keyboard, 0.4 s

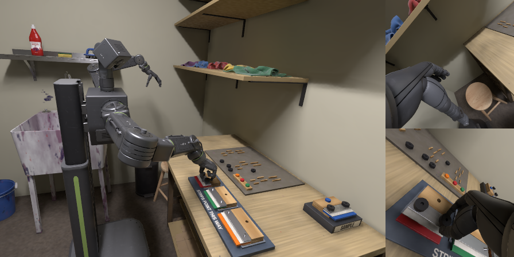R 97 501 812, 1 100 0, 97 -1 23, 16, tips 12 19 105, 13 58 106, 6 37 59, -8 34 53, -18 33 47. L -277 187 1529, 0 100 0, -92 0 -40, 81, tips 13 10 103, 18 -89 104, 3 -90 105, -11 -90 102, -24 -88 86. Base. Camera 559, 2 31 95, 100 -6 0

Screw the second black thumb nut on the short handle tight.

R> x10 thumb -13 8 0 index 13 -8 0
